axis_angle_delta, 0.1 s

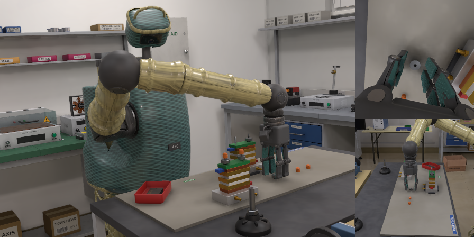R 668 39 37, -1 0 -100, -100 8 1, 42. Camera 1482 -972 410, -78 61 -15, 62 78 -6

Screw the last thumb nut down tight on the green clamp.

position: -0.1 0.0 -0.8
